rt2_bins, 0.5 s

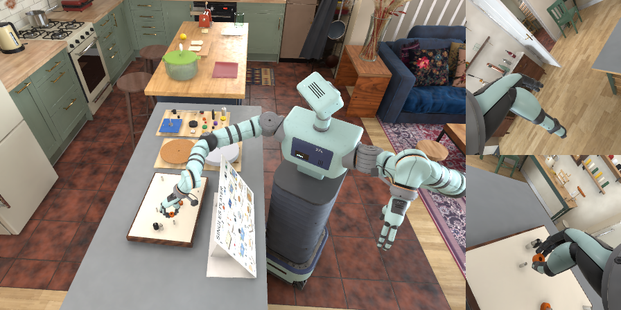R 651 -370 113, 0 0 -100, 73 -68 0, 16, tips 12 25 104, 20 52 105, 5 55 105. L 495 332 392, 0 0 -100, -98 -20 0, 81, tips 13 10 103, 18 -89 104, 3 -90 105. Base. Camera 1101 218 1089, -62 -40 -68, -55 84 1

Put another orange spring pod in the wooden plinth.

0 128 128 110 128 128 128 252 128 128 128 128 127 128 128 128 128 128 128 128 128 128 128 0 128 128 128 128 128 128 128 128 128 128 128 128
